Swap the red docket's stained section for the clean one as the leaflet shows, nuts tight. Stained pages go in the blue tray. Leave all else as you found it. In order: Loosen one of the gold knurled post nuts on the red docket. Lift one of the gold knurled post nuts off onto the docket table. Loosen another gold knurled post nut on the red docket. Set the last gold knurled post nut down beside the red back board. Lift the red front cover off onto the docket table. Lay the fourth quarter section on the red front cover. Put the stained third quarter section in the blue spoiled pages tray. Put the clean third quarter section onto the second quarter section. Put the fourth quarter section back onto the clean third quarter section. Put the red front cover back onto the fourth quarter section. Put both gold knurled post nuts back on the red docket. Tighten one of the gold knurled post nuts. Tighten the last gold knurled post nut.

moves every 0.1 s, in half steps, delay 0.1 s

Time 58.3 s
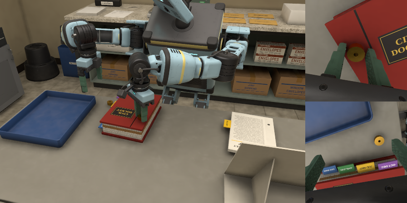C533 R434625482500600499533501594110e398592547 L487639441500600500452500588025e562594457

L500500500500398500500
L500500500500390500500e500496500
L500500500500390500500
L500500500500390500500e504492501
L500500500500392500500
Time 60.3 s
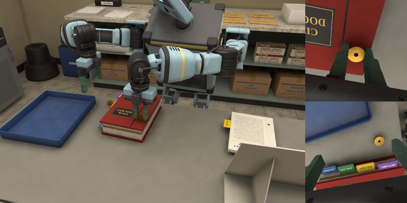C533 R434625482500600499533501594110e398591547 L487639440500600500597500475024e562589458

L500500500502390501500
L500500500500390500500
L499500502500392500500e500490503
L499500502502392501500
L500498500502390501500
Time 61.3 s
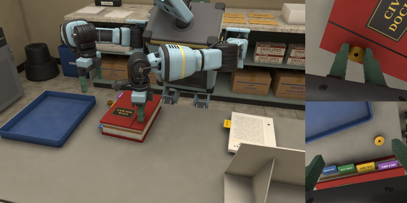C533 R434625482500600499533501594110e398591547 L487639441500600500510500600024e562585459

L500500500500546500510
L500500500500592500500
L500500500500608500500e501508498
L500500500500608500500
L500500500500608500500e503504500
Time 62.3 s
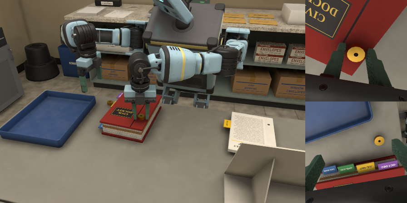C533 R434625482500600499533501594110e398591547 L487639440500600500598500479034e562589458

L500502500500610500500
L500500500500608500500
L500500500500608500500e500506500
L500500500500610500500
L500500500500608500500e500502500
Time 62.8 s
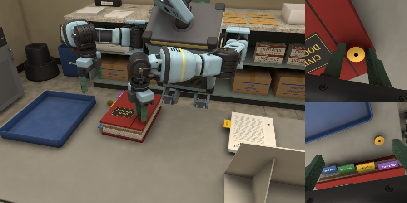C533 R434625482500600499533501594110e398591547 L487639441500600500542500409034e562591458

L499502502500608500500
L500500500499610502500
L500500500499610502500e501500498
L500500500498608499500
L500500500498608499500
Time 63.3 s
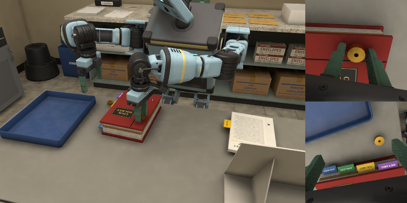C533 R434625482500600499533501594110e398591547 L487639441500600500443500418034e562592457

L500502500500608500500
L500500500500608500500e500498500
L500500500500610500500
L500498500500610500500
L500500500500608500500
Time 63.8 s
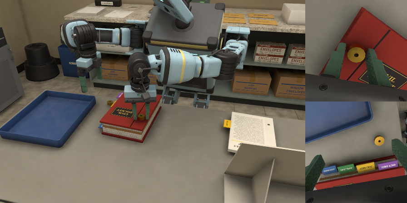C533 R434625482500600499533501594110e398591547 L487639441500600500400500507034e562592458

L500502500499608502500e504500498
L500500500500610503500
L500498500500594500466
L500500500500516500500
L500500500500436500500e500494500
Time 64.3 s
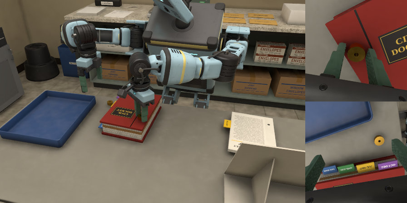C533 R434625482500600499533501594110e398591547 L487639441500600500451500587034e562594457

L501500498500398500500
L500500500500392500500
L500500500501392498500e499498502
L500500500501390498500
L500500500500390500500e500496500
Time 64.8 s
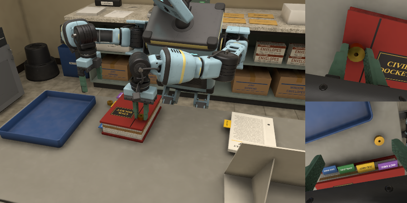C533 R434625482500600499533501594110e398591547 L487639441500600500402500522025e562593457

L500500500500392500500
L500500500501392498500e496492502
L500500500500390500500
L500500500500390500500
L500500500501390498500e496494502
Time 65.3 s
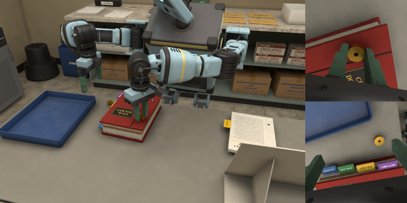C533 R434625482500600499533501594110e398591547 L487639441500600500431500427025e562592458

L500500500500392500500
L500500500500392500500
L502500501503390500500e500494500
L502500501502390501500
L500500500500392500500
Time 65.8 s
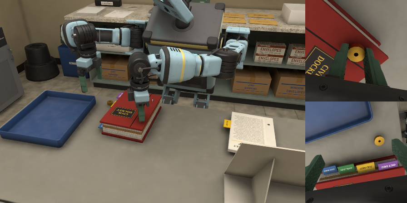C533 R434625482500600499533501594110e398591547 L487639441500600500528500404025e562591458

Re500502500 L500500500502392501500e499492502
L500500500502390501500
L502500501500390500500
L500500500502392501500e504492501
L500500500502392501500
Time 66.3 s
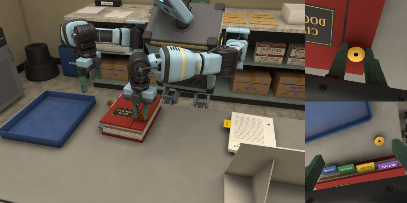C533 R434625482500600499533501594110e398591547 L487639440500600499597500475025e562589458

L500500500500390500500
L500500500500390500500e499492502
L499500502500390500500
L500500500500392500500
L500500500502392501500e502490501
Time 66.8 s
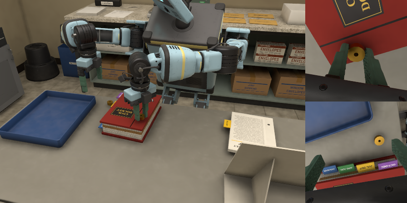C533 R434625482500600499533501594110e398591547 L487639440500600500563500577025e562587459

L500500500502398501500
L500500500500436500500
hold
hold
hold
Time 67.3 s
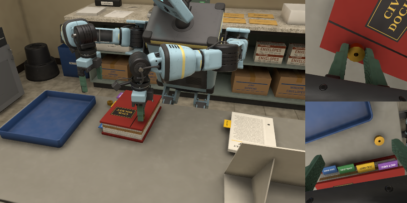C533 R434625482500600499533501594110e398591547 L487639441500600500510500600025e562585459

hold
hold
L500502500
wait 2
L500502500500542500510
L500502500500584500508e498504499
L500502500500600500500
L500500500500602500500
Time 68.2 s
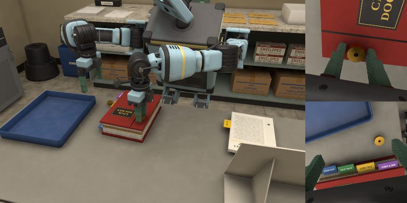C533 R434625482500600499533501594110e398591547 L487639440500600500548500587033e562586459

L500500500500602500500e498506499
L500500500500602500500
L500500500500602500500
L500500500500600500500e500502500
L500500500500600500500
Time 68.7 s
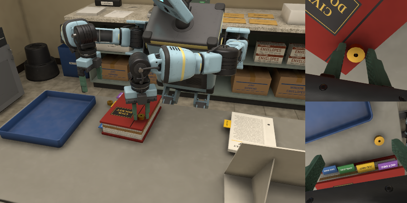C533 R434625482500600499533501594110e398591547 L487639441500600500600500510033e562589458

L500500500500602500500
L500502500500602500500
L500500500500602500500e500504500
L500500500500602500500
L500500500499600502500
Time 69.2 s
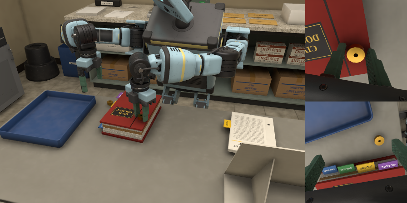C533 R434625482500600499533501594110e398591547 L487639440500600500565500424033e562590458

L500500500500600500500e498504499
L500500500500602500500
L499500502500602500500
L500500500500602500500e500498500
L500500500499602502500
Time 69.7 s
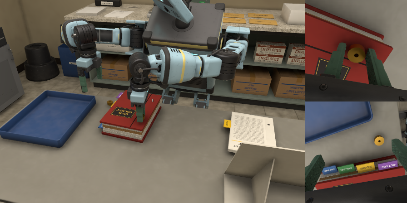C533 R434625482500600499533501594110e398591547 L487639441500600501474501403033e562592458

L500500500499600502500
L500500500500600500500
L500500500498602499500e502500501
L500500500500602500500
L500500500500586500466
